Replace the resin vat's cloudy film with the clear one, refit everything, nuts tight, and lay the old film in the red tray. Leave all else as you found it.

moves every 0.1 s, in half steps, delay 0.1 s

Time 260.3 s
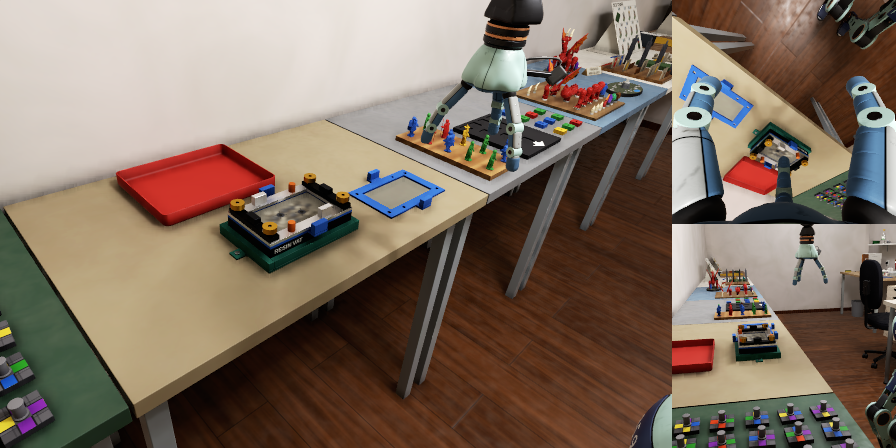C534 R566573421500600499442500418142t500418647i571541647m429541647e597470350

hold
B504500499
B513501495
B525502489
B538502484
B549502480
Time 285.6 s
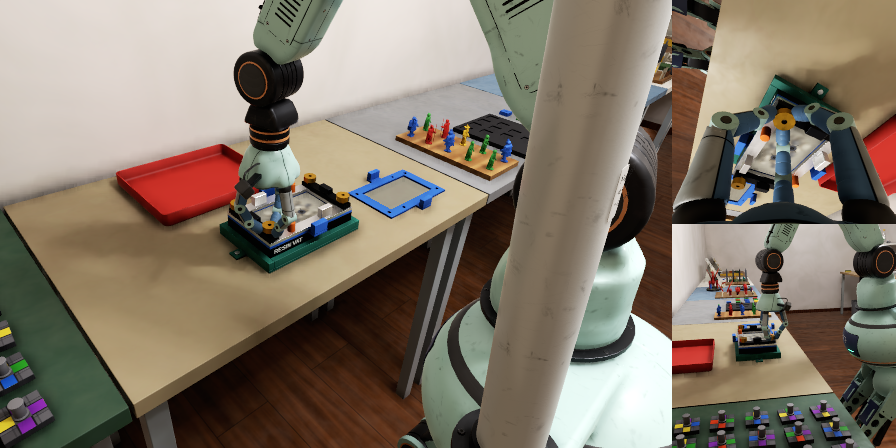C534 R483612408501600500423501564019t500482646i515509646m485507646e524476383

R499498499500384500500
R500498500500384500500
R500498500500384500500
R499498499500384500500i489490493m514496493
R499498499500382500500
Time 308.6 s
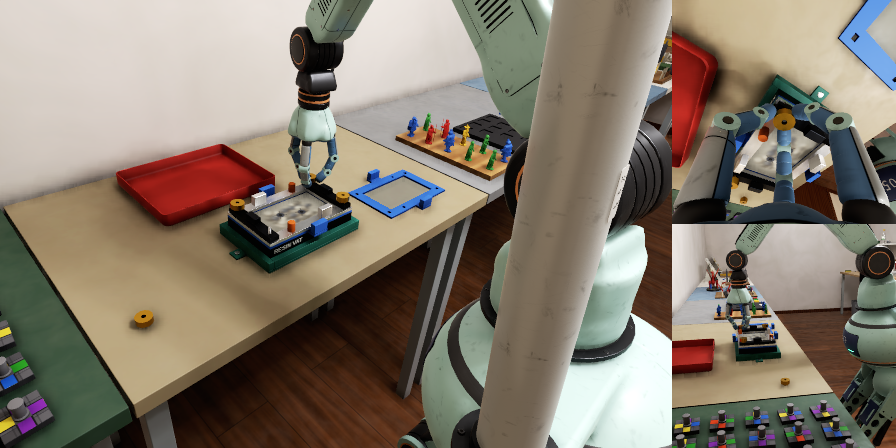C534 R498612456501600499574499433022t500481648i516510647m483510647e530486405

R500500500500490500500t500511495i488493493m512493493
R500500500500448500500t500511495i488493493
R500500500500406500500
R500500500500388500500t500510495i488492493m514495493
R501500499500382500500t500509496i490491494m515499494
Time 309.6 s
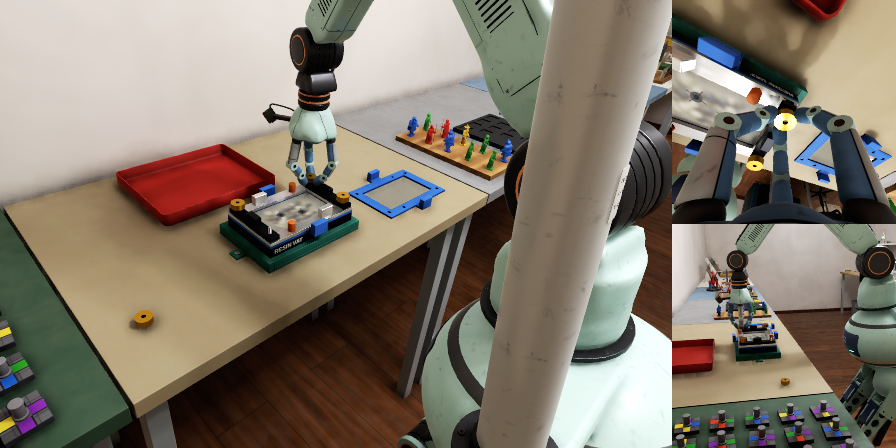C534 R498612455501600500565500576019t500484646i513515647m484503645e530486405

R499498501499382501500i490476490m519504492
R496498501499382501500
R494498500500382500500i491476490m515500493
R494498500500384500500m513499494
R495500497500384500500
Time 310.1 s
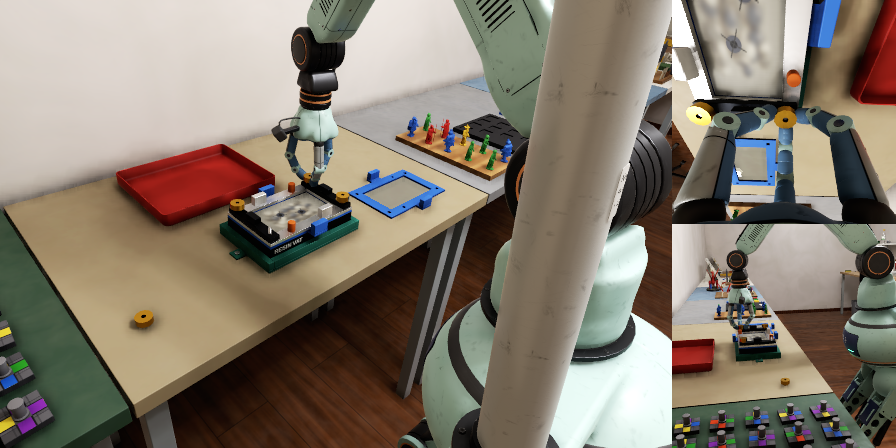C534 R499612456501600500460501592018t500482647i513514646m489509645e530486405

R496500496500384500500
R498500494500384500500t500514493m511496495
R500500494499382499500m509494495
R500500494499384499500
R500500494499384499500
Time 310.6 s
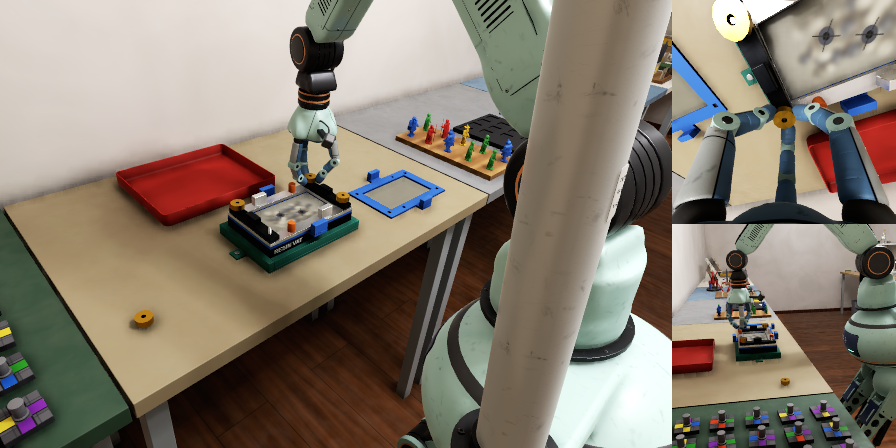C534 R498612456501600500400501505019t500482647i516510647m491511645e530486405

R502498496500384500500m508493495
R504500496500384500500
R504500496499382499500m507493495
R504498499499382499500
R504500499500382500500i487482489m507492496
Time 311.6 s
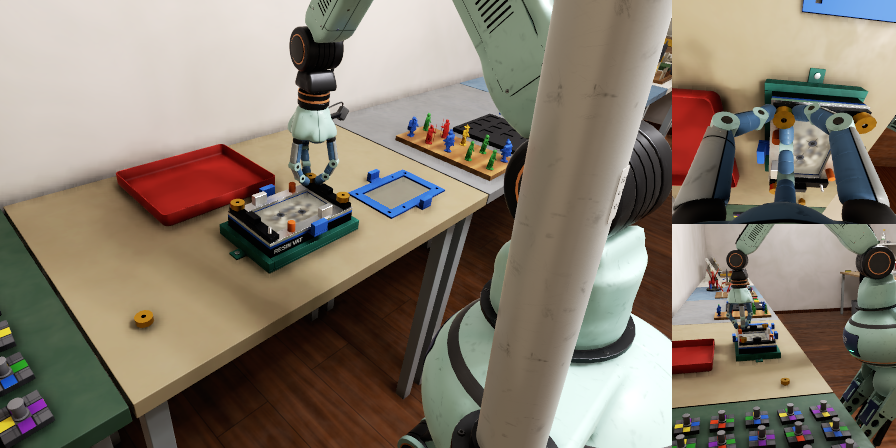C534 R498612455500600499534499406018t500481647i515510646m489510645e530486405

hold
R501498504501504499500t500512495i488490493m504494497
R501498504501512499500t500504498i497495498m501498499
R501498504500552500500t500499500i501500500m499500500
R503498503500596500500t500496500i504500500m498501500
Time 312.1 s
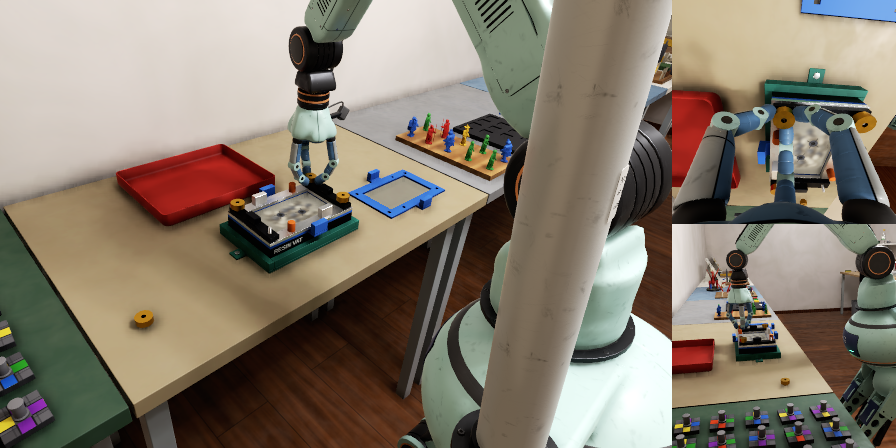C534 R498612455501600499527499404020t500481647i515511647m488511646e530486405

R501500501500616500500t500495500i504501500m497501500
R499500501500618500500
R500500500500620500500t500499500m498499499
R500500500500618500500m497500500
R500500500500618500500i501500500m496500501
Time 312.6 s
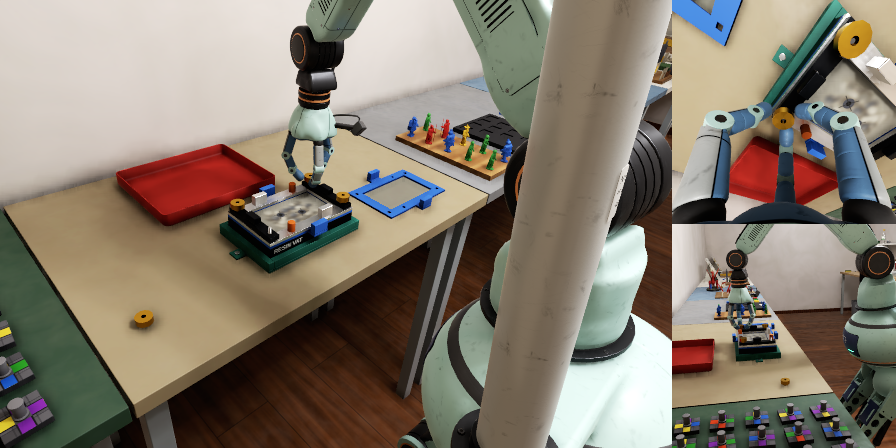C534 R498612456500600499427500432028t500476647i519512647m485512645e530486405

R500500500500618500500
R500500500500618500500m497500501
R500500500500620500500
R500500500500620500500
R500500500500616500500
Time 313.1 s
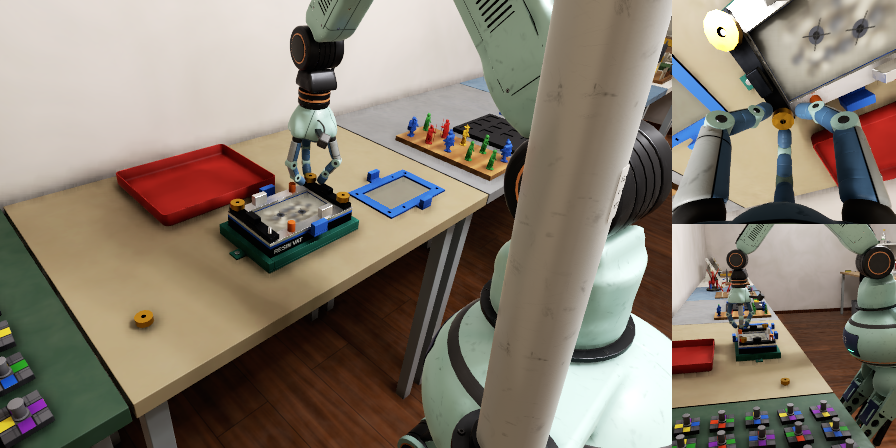C534 R498612456500600500407501537031t500476647i520512647m480512647e530486405

R500500500500618500500
R500500500500620500500
R500500500500620500500
R500500500500618500500
R500500500500616500500
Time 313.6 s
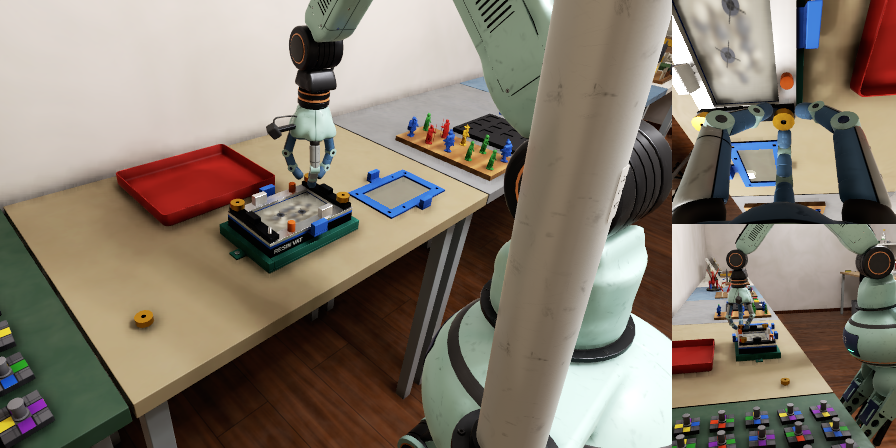C534 R498612456501600500493501600031t500476647i520512647m480512647e530486405

R500500500501616501500
R500500500501618501500
R500500500500618500500
R500500500500618500500
R500500500500618500500
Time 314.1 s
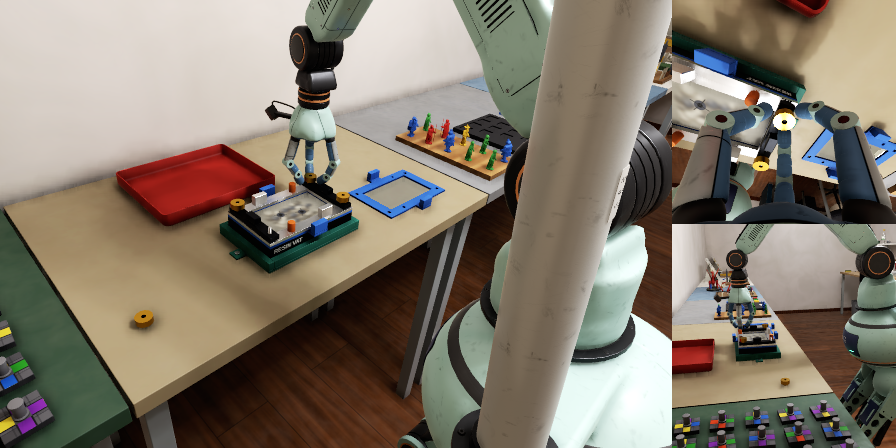C534 R498612456501600499587499550031t500476647i520512647m480512647e530486405

R500500500500618500500
R500502500500616500500m499499500
R500500500500616500500
R500500500500612500500m499500500
R500500500500568500500
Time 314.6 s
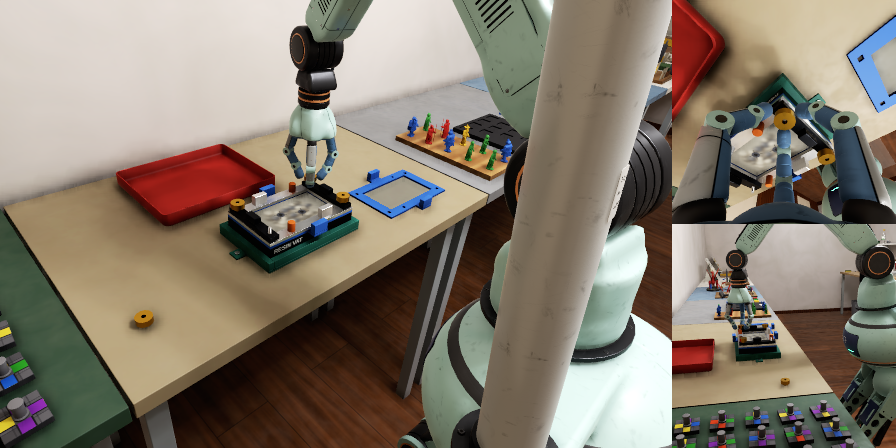C534 R498612456501600499583499445031t500476647i520512647m480511647e530486405

hold
hold
hold
Rt500506500i496497500m505498500
R501500499501498499500
R501502499501496499500t500506500i496497500m505497500
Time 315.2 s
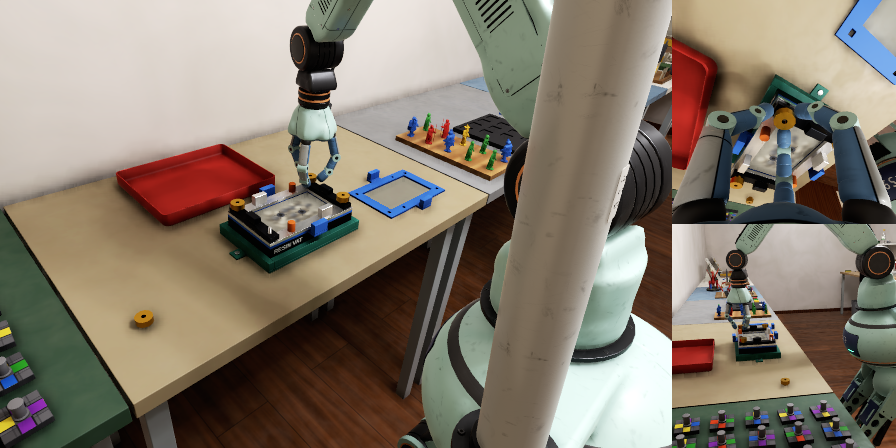C534 R498612456501600499571499429026t500480647i518511647m481511647e530486405

R500500500500496500500t500501500i495497500m505497500
R500500500t500503499i497498499m503498499
R500502500500490500500t500507497i492495496m508495496
R500502500500448500500t500512494i487493492m513493492
R500500500500404500500t500512494i487492492m514492492
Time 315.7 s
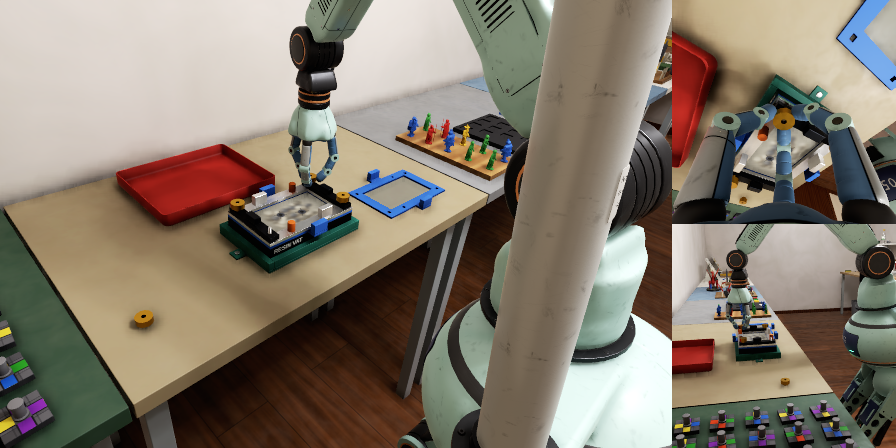C534 R498612456501600499578499437021t500482647i515509647m484509647e530486405

R500500500500388500500m514493493
R500498500500384500500i488491493
R500498500499384501500m514493493
R500500500499384501500
R500500500500382500500
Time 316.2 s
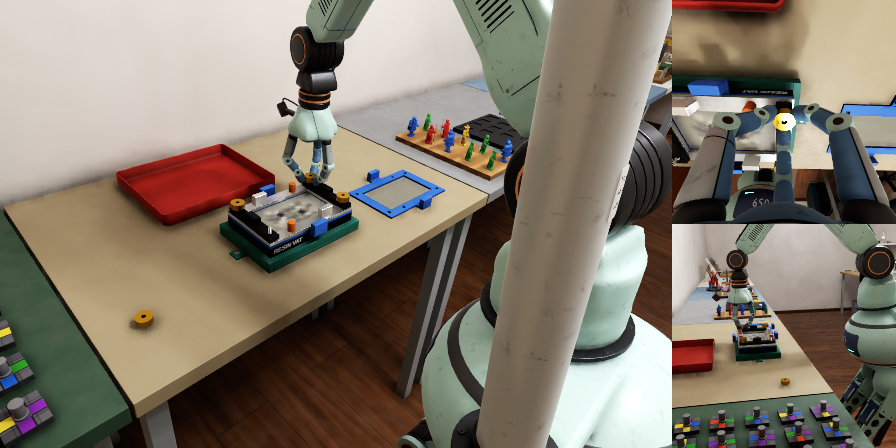C534 R498612456501600499592500538020t500483646i515510646m484509646e530486405

R500498500500382500500
R500498500500384500500
R500500500500382500500
R499498499500382500500
R499498499500382500500i488490493m514493493
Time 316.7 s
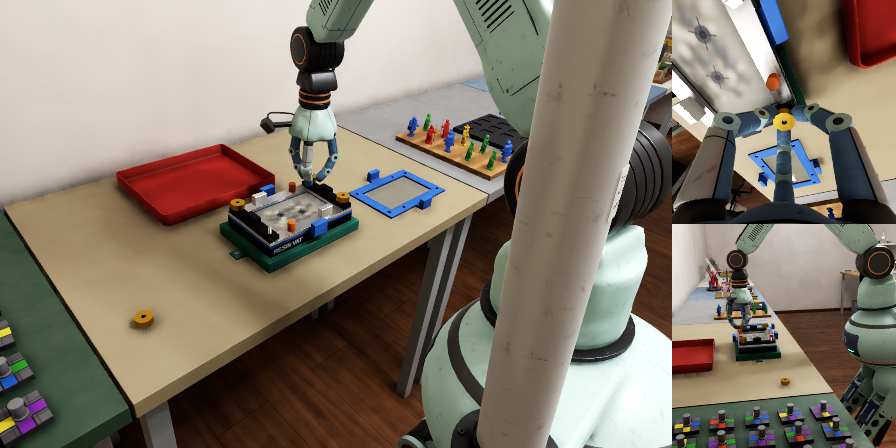C534 R498612456501600500506500600020t500483646i515510646m484509647e530486405

R500500500500382500500
R500498500500382500500
R499498499500382500500
R499500499500382500500
R499498499499382499500
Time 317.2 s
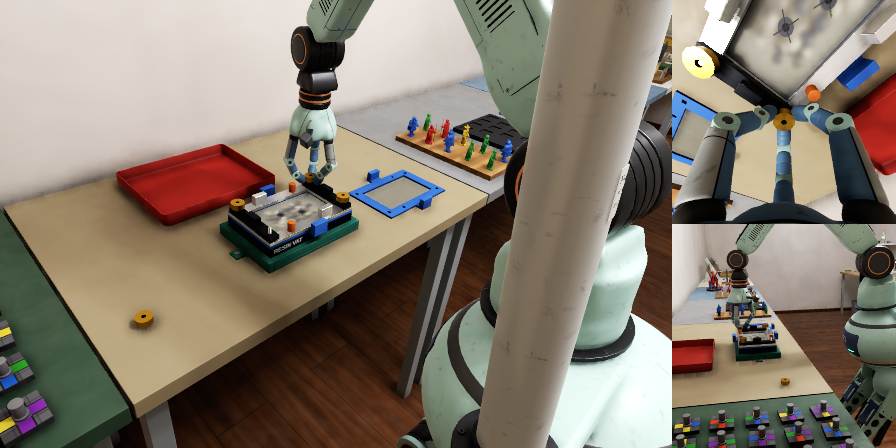C534 R498612456500600500413500549020t500482646i515509646m484509647e530486405

R499498499499384499500i489490493m515494492
R500500500500382500500
R501498499500380500500
R500498497500382500500
R500498497500382500500
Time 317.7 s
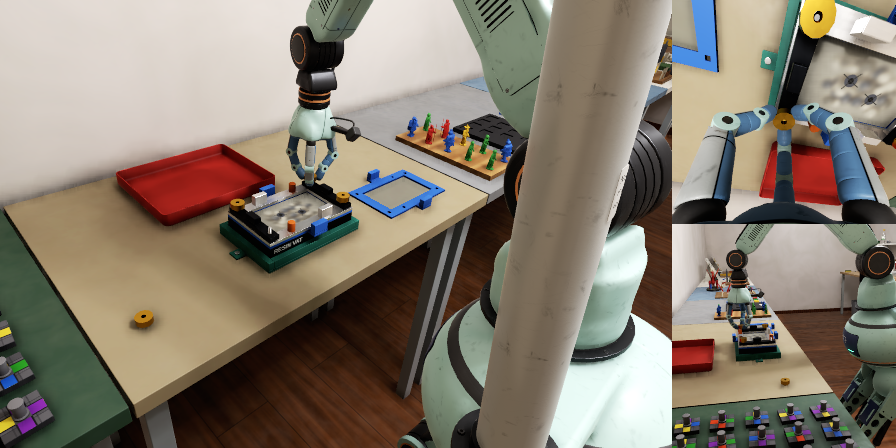C534 R498612456501600499418500443020t500482646i515509646m485509646e530486405

R501498499500384500500
R501498499500382500500
R501498499500382500500
R500498500500390500500
R500498500500434500500
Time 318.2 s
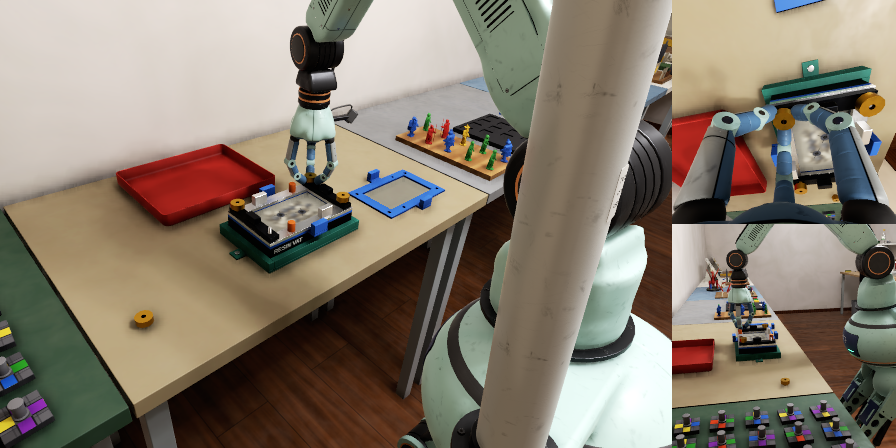C534 R498612456501600499515499401020t500482646i515509646m485509646e530486405

R500498500500478500500
R500498500500496500500
Rt500511495m513493493
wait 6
R500496500500502500500t500506498i494495497m507496497
R500496500500510500500t500499500i499500500m501500500
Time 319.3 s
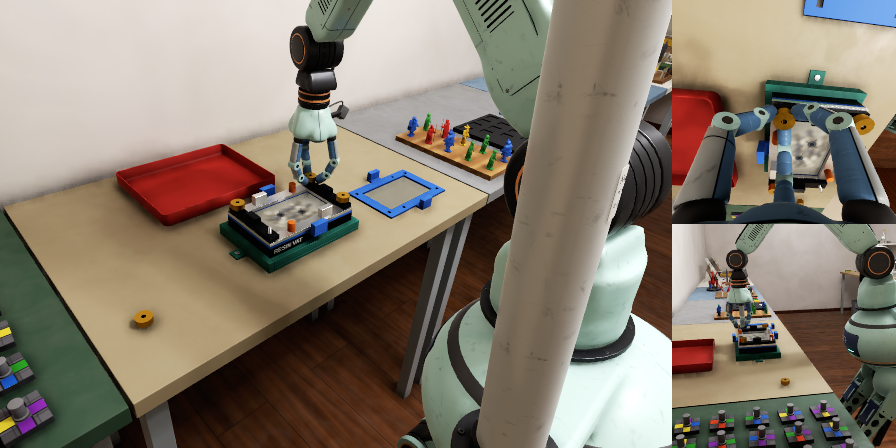C534 R498612456501600499534499406020t500482646i516509646m485509646e530486405

R500496500500552500500t500498500i502501500m498501500
R500498500500596500500t500496500i503502500m496502500
R501500499500614500500
R501500499500614500500
R500500500500618500500i501501500
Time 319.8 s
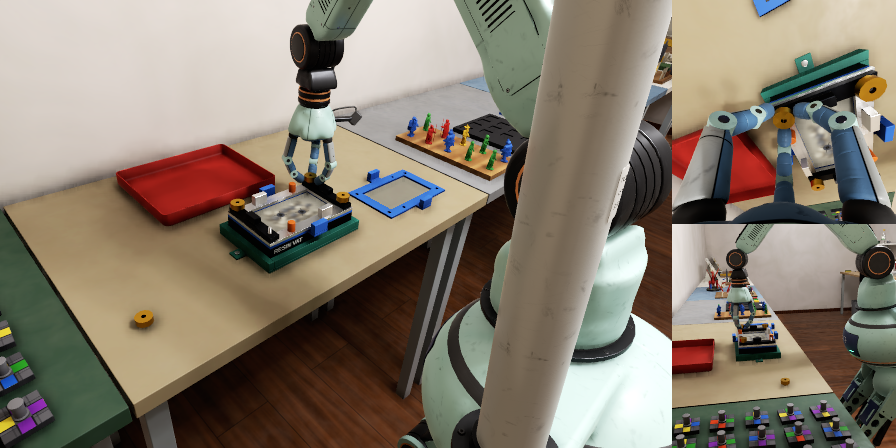C534 R498611455501600499475499403028t500478647i519510647m482511647e530486404

R500500500500618500500t500499500m499500500
R500500500500620500500
R500500500500616500500
R500500500500616500500
R500500500500618500500
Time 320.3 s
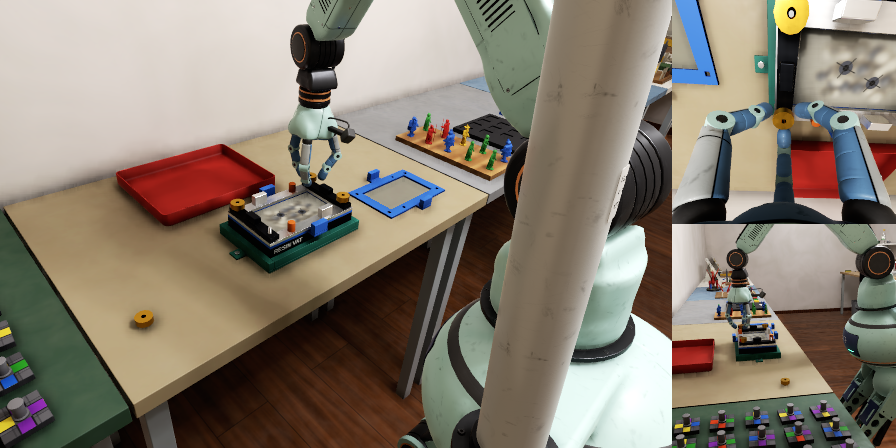C534 R498611456500600500402500481030t500477647i520511647m480512647e530485404

R500500500500618500500
R500500500500618500500
R500500500500616500500
R500500500499618501500
R500500500499618501500
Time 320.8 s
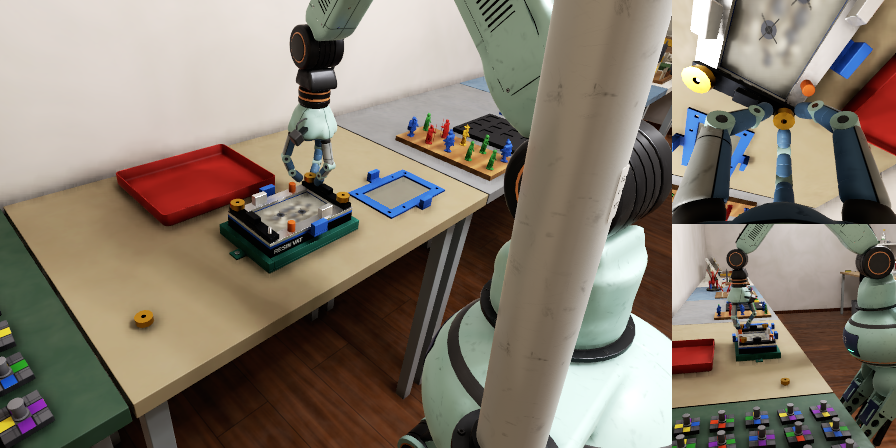C534 R498611456501600500440501580030t500477647i520511647m480512647e530486404

R500500500500618500500
R500500500501618499500
R500500500500618500500
R500500500500620500500
R500500500500618500500
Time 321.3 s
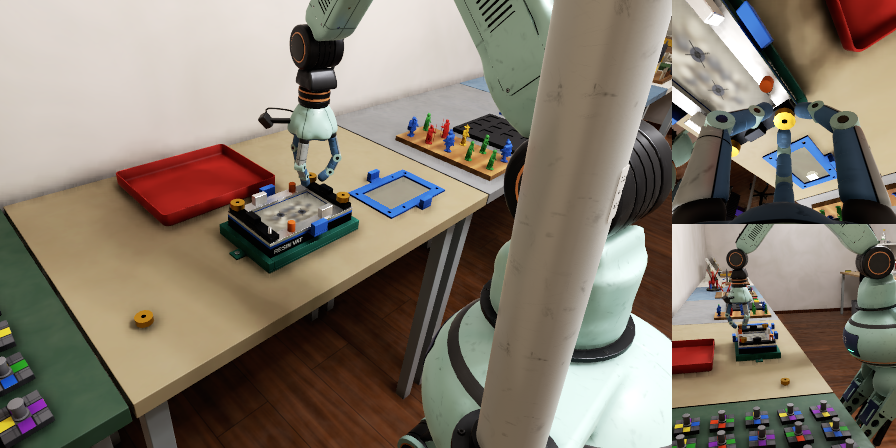C534 R498611455501600499546500589030t500477647i520511647m480512647e530486404

R500500500500618500500
R500500500500620500500
R500500500501616499500
R500500500501616499500
R500500500500618500500
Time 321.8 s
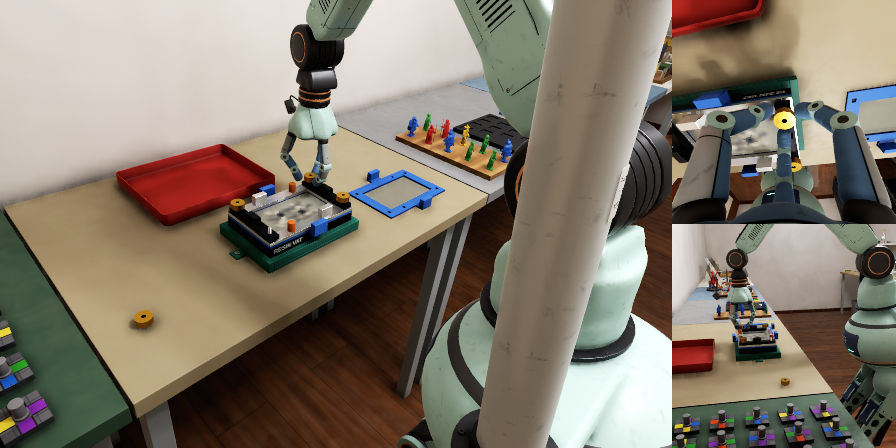C534 R498611456501600499600499497030t500477647i520511647m480512647e530486404

R500500500500608500500
R500500500500568500500
hold
hold
hold
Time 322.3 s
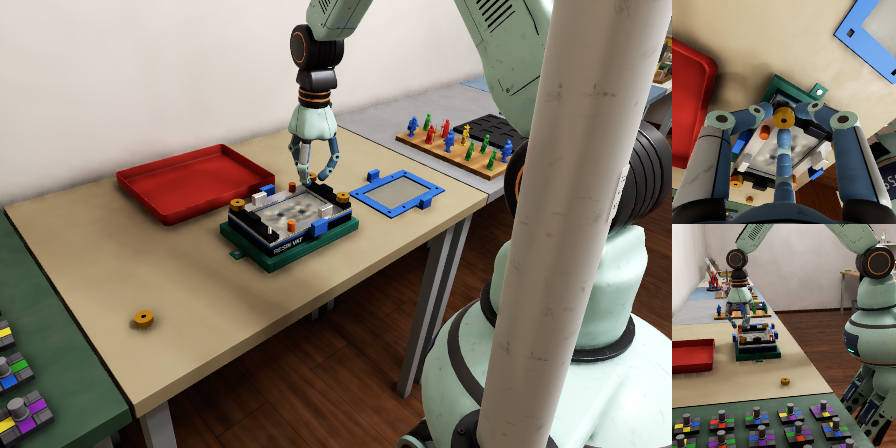C534 R498611455501600499570499429030t500477647i520511647m480512647e530486404

hold
hold
R500502500
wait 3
Rt500506500i495497500m504497500
R500502503500498500500
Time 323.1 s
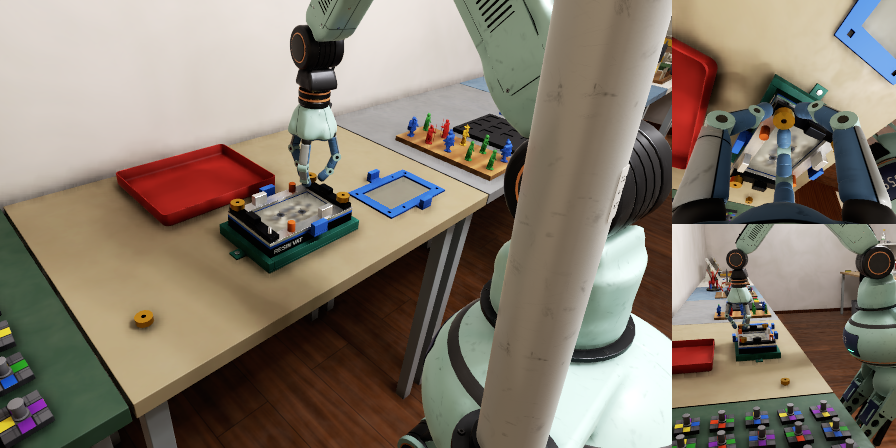C534 R498612455501600499571499429030t500477647i520511647m480511647e530486405

Rt500506500i495497500m505497500
R500500500500496500500t500500499i499500500m505498500
R500500500t500504498i495497498m504498498
R500502500500490500500t500509496i490494495m509495495
R500500500500448500500i489493494m510495494
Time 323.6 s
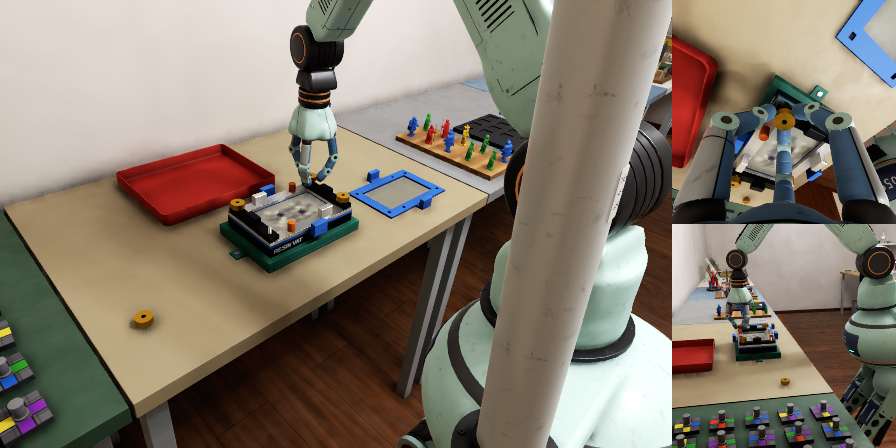C534 R498612456501600499573499432021t500481647i516509647m484509647e530486405

R500500500500406500500
R500500500500386500500t500509496
R500498500500382500500t500510496i488493494m512494494
R500498500500384500500t500511495i487492493m513493493
R500500500500382500500m514493493
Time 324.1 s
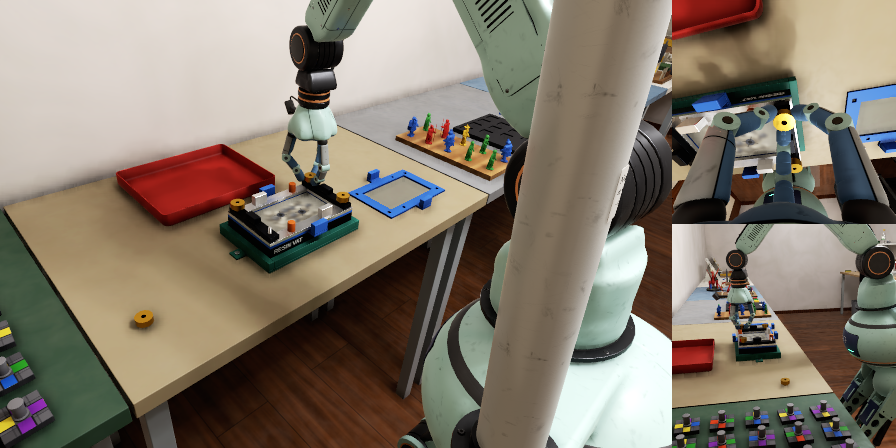C534 R498612456501600499599499517020t500482647i515509647m484509646e530486405

R501498501500382500500
R501498501500384500500
R501500501499382501500
R501498501499384501500
R501498501500382500500
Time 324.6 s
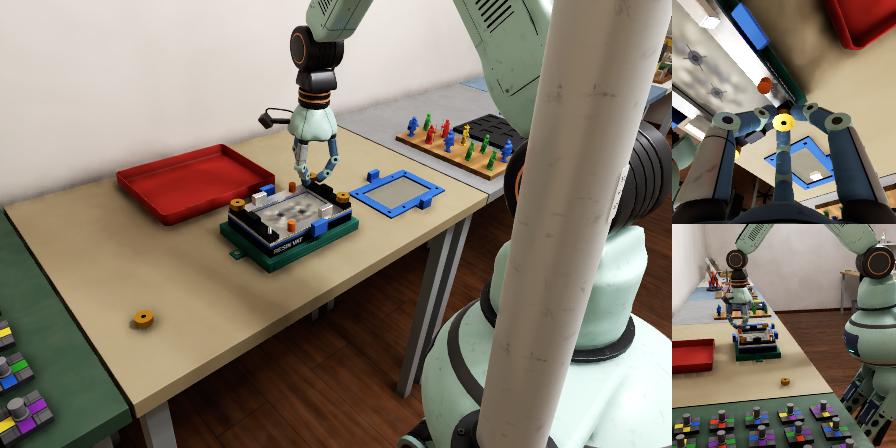C534 R498612456500600499517501599020t500482647i515508646m484508646e530486405

R501498501500382500500
R501498501500382500500
R500498503500384500500
R500498503500380500500
R500498503500382500500
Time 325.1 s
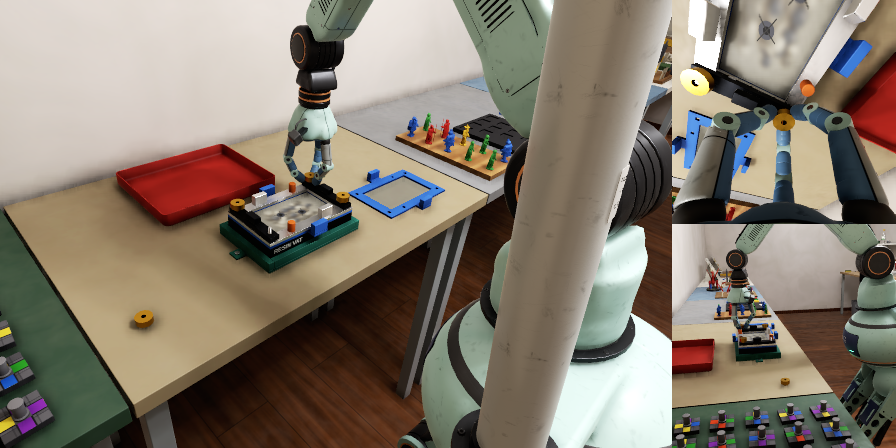C534 R498612456501600499426501568020t500482647i515508647m484508646e530486405

R500498503501382501500
R499498501501384501500
R499498501500384500500
R499498501500384500500
R499498501500380500500
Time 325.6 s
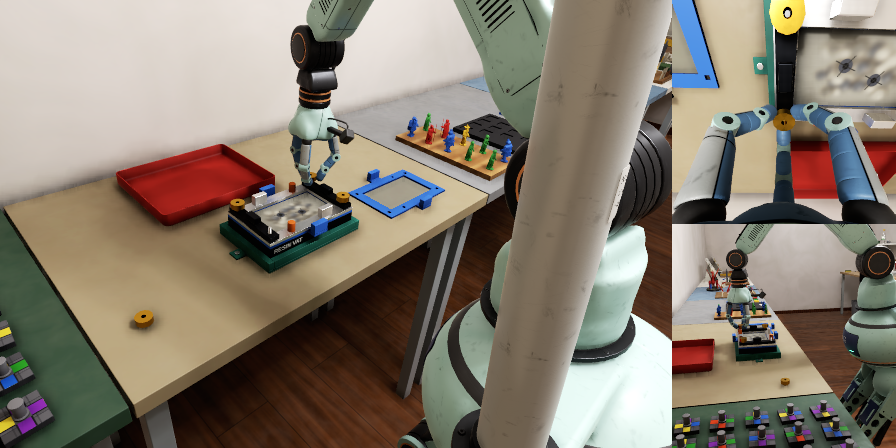C534 R498612456501600499407500463020t500482646i515508647m484508646e530486405

R499498501500382500500
R500498500500382500500
R500498500501382501500
R500498500501384501500
R500498500500390500500
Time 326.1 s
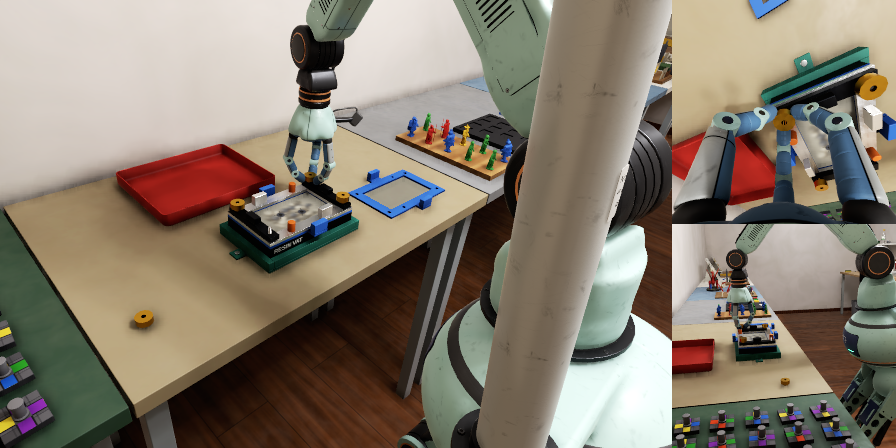C534 R498612456500600499492499400020t500482646i515508647m484509646e530486405

R500498500500430500500
hold
hold
hold
hold
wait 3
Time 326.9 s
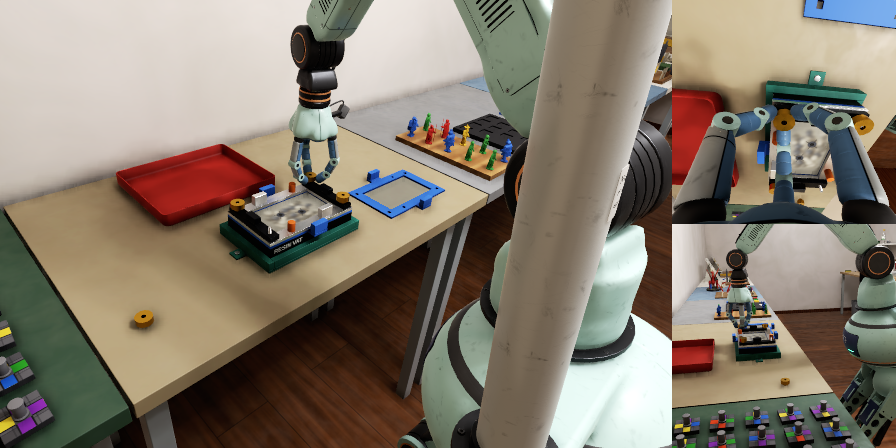C534 R498612456500600499533499406020t500482646i515508647m484509646e530486405

R500496500t500506498i493496497m507496497
R500496500500510500500t500499500i499500500m501500500
R500496500500552500500t500498500i502501500m498501500
R500498500500594500500t500496500i503502500m497502500
R500500500500614500500i503502499m496501499
R500500500500616500500t500497500
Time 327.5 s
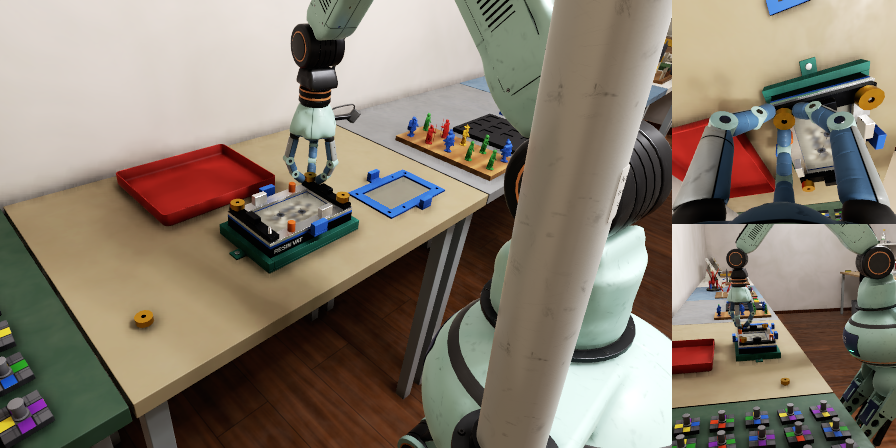C534 R498611456500600499485500401026t500479647i518510647m481511647e531486404

R500500500500618500500i502501500m499500500
R500500500500620500500i501501500m500501500
R500500500500616500500
R500500500500618500500i500501500
R500500500500618500500
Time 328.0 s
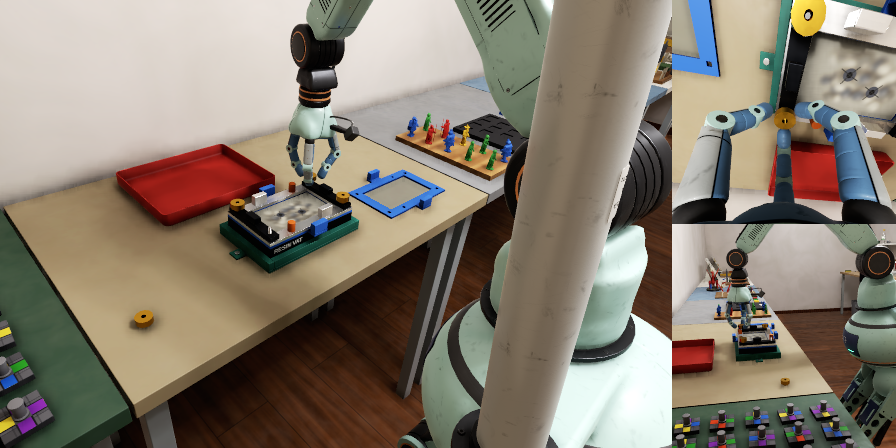C534 R498611456501600500405501470030t500477647i520511647m480512646e531485404

R499500499499620501500
R499500499499620501500
R500500500500618500500
R501500501500618500500
R500500500500618500500
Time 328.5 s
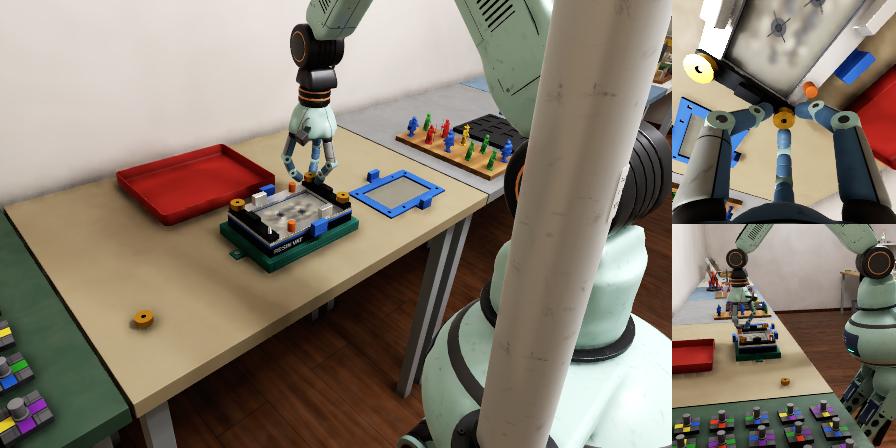C534 R498611456501600499440501580030t500477647i520512647m480512646e531486404

R500500500500618500500
R500500500500618500500
R500500500500618500500
R500500500500618500500
R500500500500620500500
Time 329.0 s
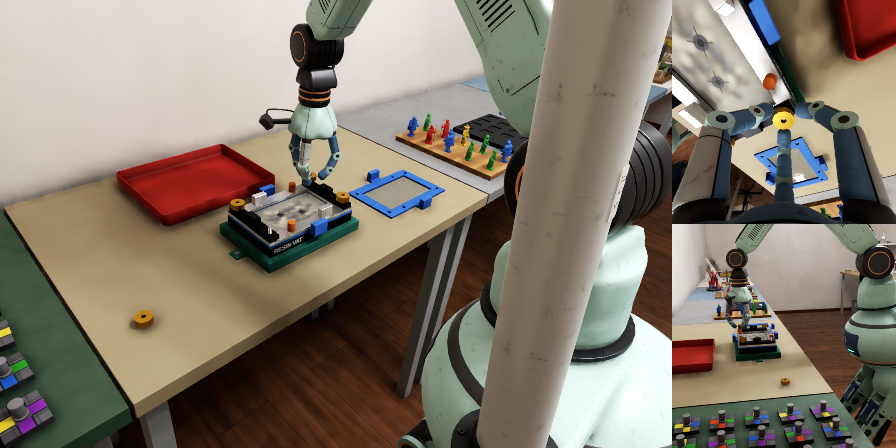C534 R498611456501600499536500593030t500477647i520512647m480512646e530486404

R500500500500618500500
R500500500500618500500
R500500500500616500500
R500500500500618500500
R500500500501618499500
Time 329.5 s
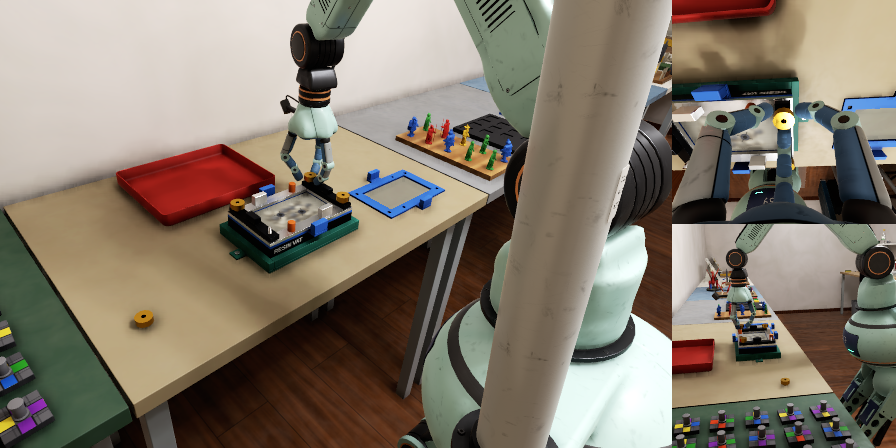C534 R498611456501600499600500508030t500477647i520512647m480512646e530486405

R500500500501618499500
R500500500500610500500
R500500500500568500500
R500500500500524500500
hold
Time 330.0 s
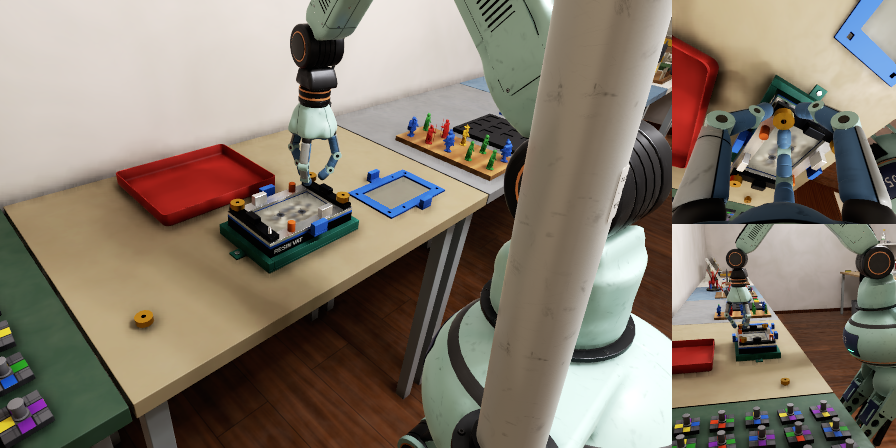C534 R498611456501600499571499429030t500477647i520512647m480512646e530486405

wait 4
R500502500
hold
hold
hold
R500500500500498500500t500505500i496497500m504498500
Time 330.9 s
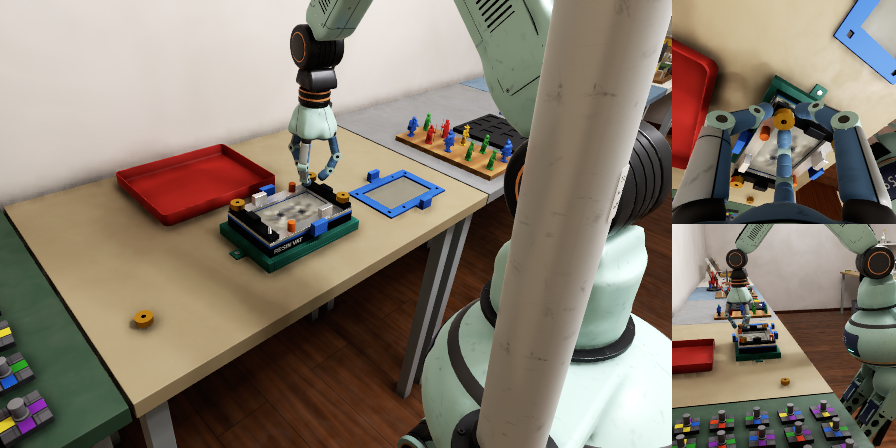C534 R498611456501600499570499429030t500477647i520512647m480512646e530486405

R500502500
R500502500500496500500t500505500i496497500m504498500
Rt500505500i495498500m504497500
R500500500500498500500t500503499i497498499m503498499
R500500500500488500500t500506497i492495496m508495496
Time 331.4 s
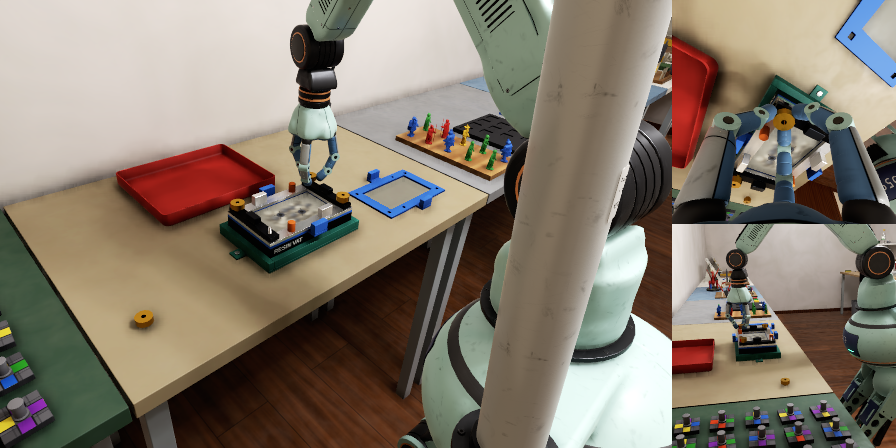C534 R498611456501600499572499431022t500482647i516510647m483510647e530486405

R500500500500448500500t500510494i487492492m513492492
R500500500500406500500t500511494i487492492m513492492
R500500500500386500500m513493493
R500498500500382500500
R500498500500384500500
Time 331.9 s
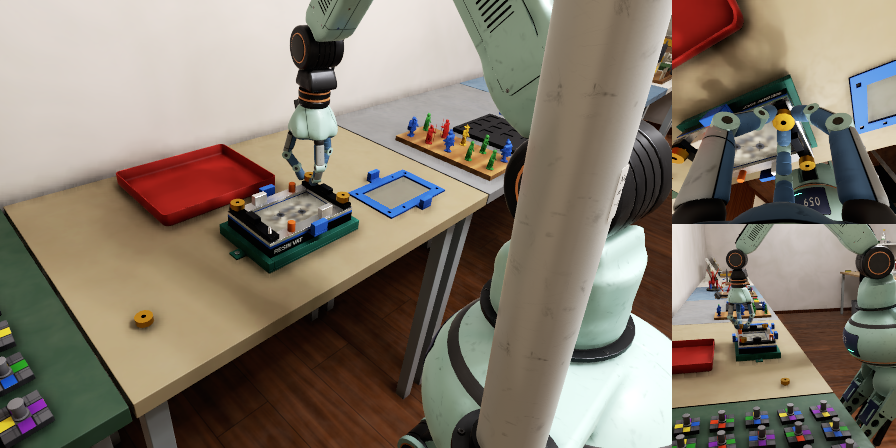C534 R498612456501600499600499495020t500482646i515509646m484509646e530486405

R500498500500384500500
R500498500500384500500
R500498500499382501500
R500498500499380501500i489491494
R500498500500382500500
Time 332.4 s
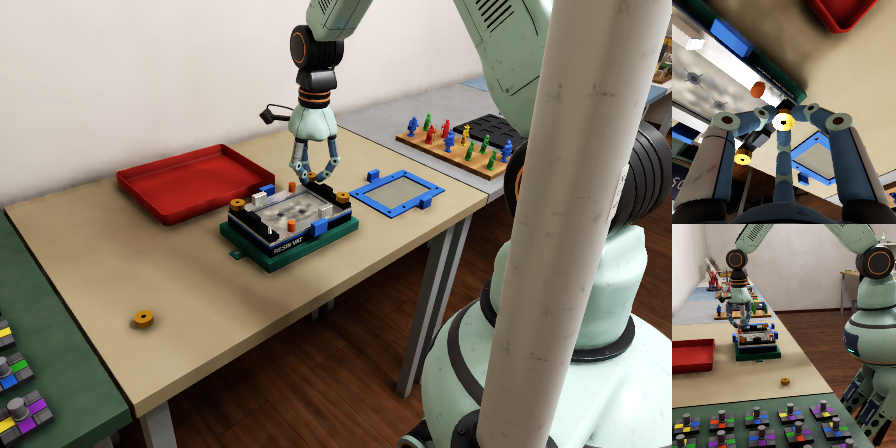C534 R498612456500600499548501588020t500482646i515509646m484509646e530486405

R500498500500384500500
R500498500500384500500
R500498500500384500500
R500498500500382500500
R501498501500382500500
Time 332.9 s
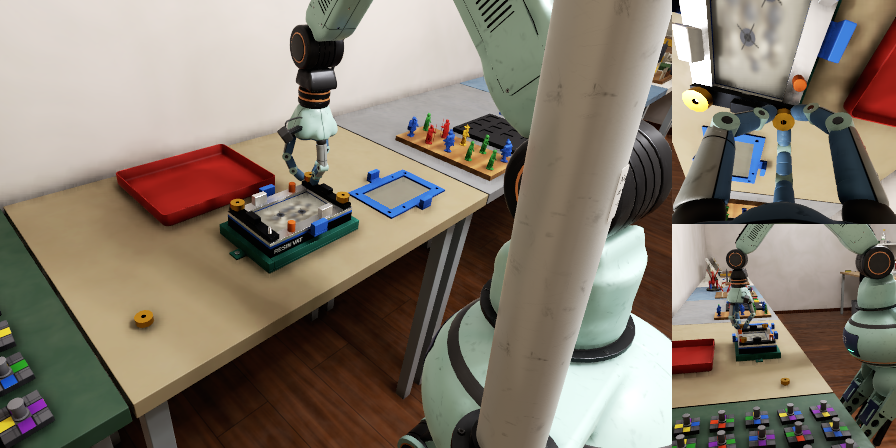C534 R498611456501600499442501582020t500482646i515509646m485509646e530486405

R501498501500384500500
R500498500500382500500
R500498500500384500500
R500498500500384500500
R501498501500384500500
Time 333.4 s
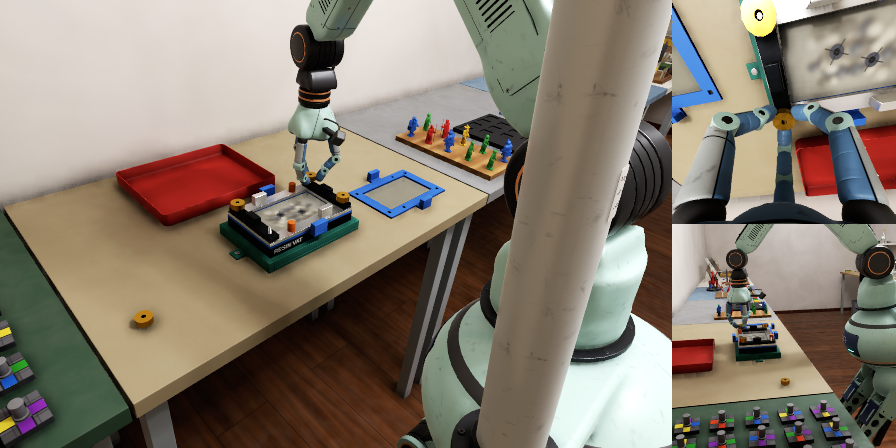C534 R498611456501600499401500485020t500482646i516509646m485509646e530486405

R501498501500382500500
R500498500500382500500i488490493m511493494
R500498500501380499500
R500498500500384500500
R500498500500384500500
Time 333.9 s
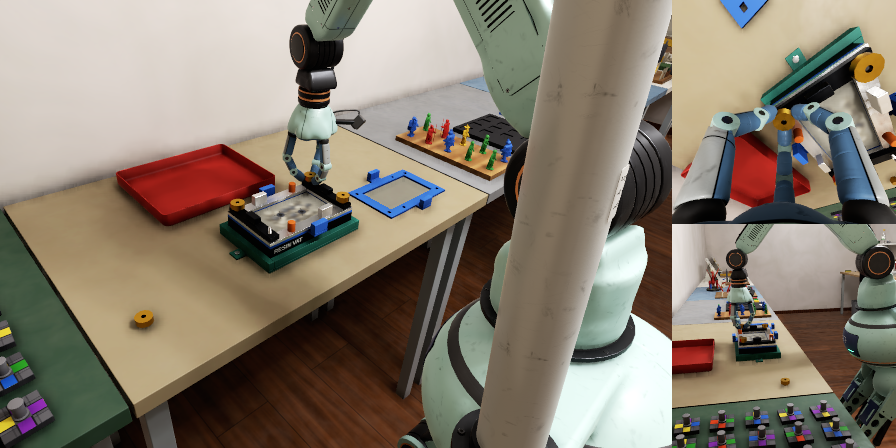C534 R498611456501600499471500404020t500482646i516508646m485510646e530486405

R500498503501390501500
R499498501500434500500
R500498500500476500500
hold
hold
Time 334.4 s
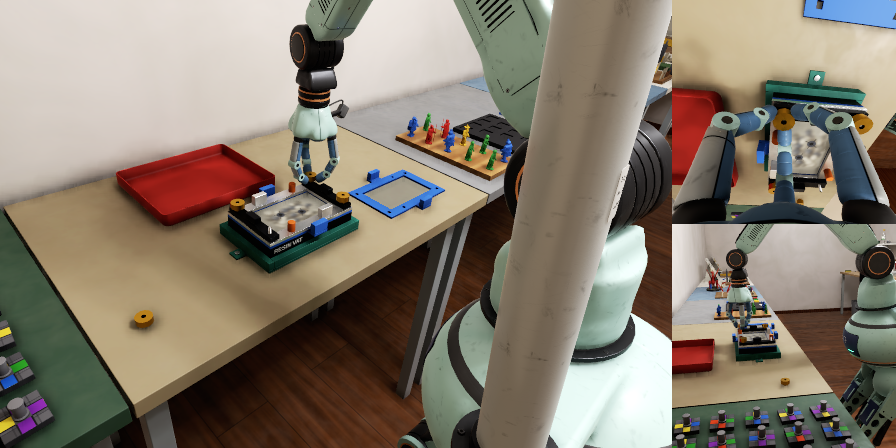C534 R498611456501600499534499406020t500482646i516508646m485510646e530486405

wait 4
Rt500510496i487491492m511492494
hold
hold
R499496501500502500500t500505498i494495497m506496497
R499496501500510500500t500500499i500500501m501500500
R499496501500548500500t500498500i502501500m498501500
R500498500500588500500t500496500i503502500m496501500
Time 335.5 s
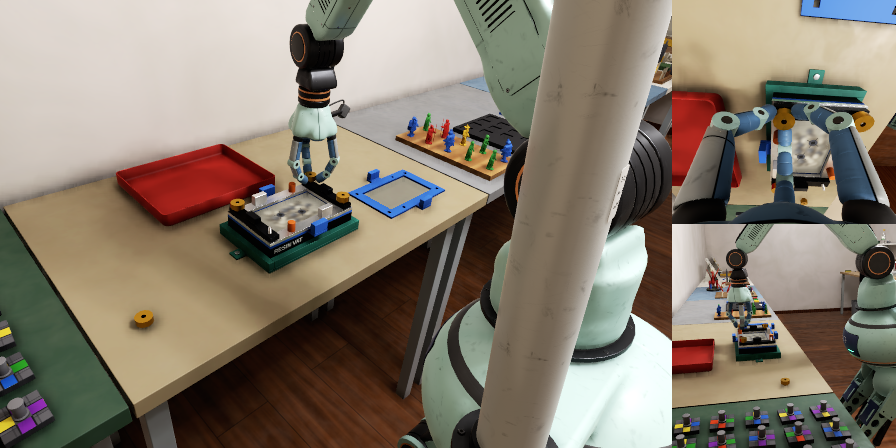C534 R498611456501600499526499403022t500481646i517509647m484511647e530486404

R500500500500604500500i502502499
R500500500500606500500m499501500
R500500500500610500500t500499500i501501500m499501500
R501500499500608500500t500499500i501501500m499500500
R500500500500608500500
